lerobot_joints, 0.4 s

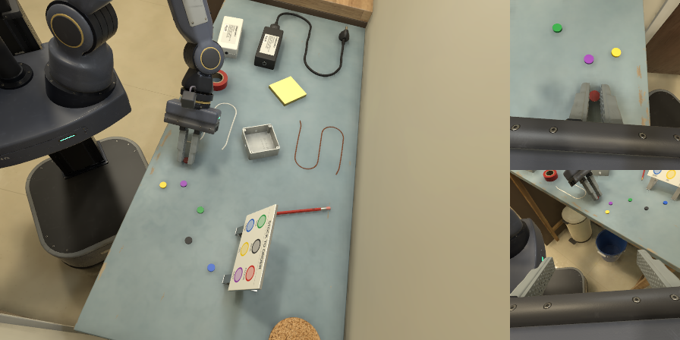R joints -6 8 1 112 35 61 80, 377 -58 202, 0 77 -64, 100 -1 -1, 110. L joints 44 14 9 127 50 29 54, 392 284 21, 48 -45 -76, -68 -73 0, 14. Torso joints 475. Camera 769 166 656, -38 33 -86, 50 86 11
{"right_j1.pos": -5.8, "right_j2.pos": 8.0, "right_j3.pos": 0.5, "right_j4.pos": 112.1, "right_j5.pos": 34.7, "right_j6.pos": 61.1, "right_j7.pos": 79.8, "right_grip.pos": 100, "left_j1.pos": 43.8, "left_j2.pos": 14.0, "left_j3.pos": 8.9, "left_j4.pos": 127.4, "left_j5.pos": 49.8, "left_j6.pos": 29.3, "left_j7.pos": 53.8, "left_grip.pos": 12, "t1.pos": 475.5}

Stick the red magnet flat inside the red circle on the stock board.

{"right_j1.pos": -5.8, "right_j2.pos": 8.1, "right_j3.pos": 0.5, "right_j4.pos": 112.1, "right_j5.pos": 34.7, "right_j6.pos": 61.1, "right_j7.pos": 79.8, "right_grip.pos": 100, "left_j1.pos": 24.8, "left_j2.pos": 11.2, "left_j3.pos": 5.8, "left_j4.pos": 115.6, "left_j5.pos": 16.5, "left_j6.pos": 35.4, "left_j7.pos": 84.4, "left_grip.pos": 10, "t1.pos": 475.6}
